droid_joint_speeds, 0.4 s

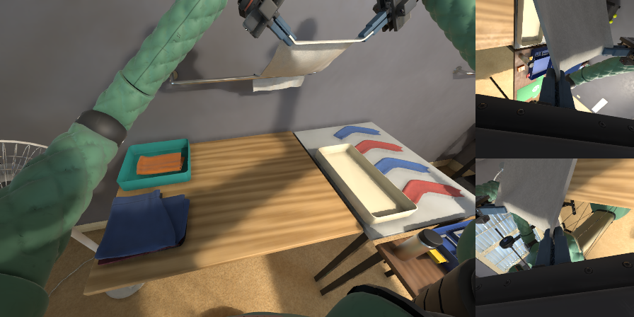R joints 81 70 -49 88 140 -108 39, 676 -512 1395, -18 76 -63, -5 -65 -76, 3. L joints 81 5 -49 94 -82 81 84, 676 -280 1394, -19 -76 -62, 5 -64 77, 3. Torso joints 730. Base. Camera 146 -25 1493, 71 -15 -69, -21 -98 0

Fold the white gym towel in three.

[0.19, -0.06, 0.04, -0.01, 0.17, -0.13, 0.37, 0.97, 0.14, -0.03, 0.12, -0.01, 0.17, 0.09, 0.22, 0.97, 0.009, 0.000, 0.000, 0.000]
